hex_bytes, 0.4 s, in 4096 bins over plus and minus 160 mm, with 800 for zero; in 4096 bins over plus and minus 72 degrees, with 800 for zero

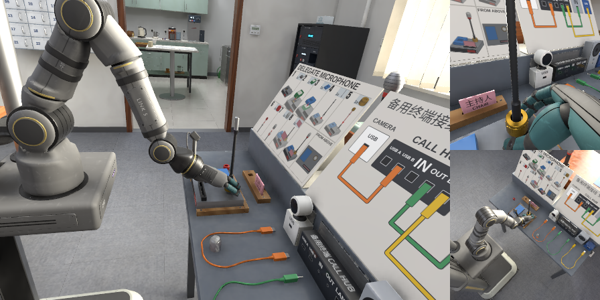R 41 407 641, 43 72 55, 79 1 -62, 41, tips 13 12 105, 20 66 106, 5 66 105. Base. Camera 1266, 3 42 91, 100 -8 0

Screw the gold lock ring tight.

80B82C80FA807F55837D5800800800800800800800800800800800800
